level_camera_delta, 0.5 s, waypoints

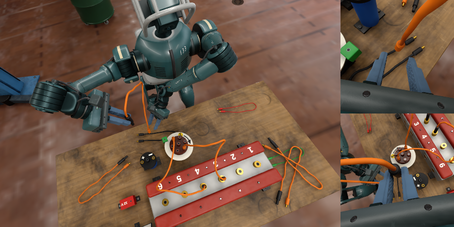R -176 464 205, 62 78 5, 9 -1 -100, 15. L -150 797 313, -39 73 -56, -76 9 64, 35. Base. Camera 1711, -6 90 43, 100 7 0

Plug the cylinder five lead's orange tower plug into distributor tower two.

R500500500500500500485 L487502482498500500500
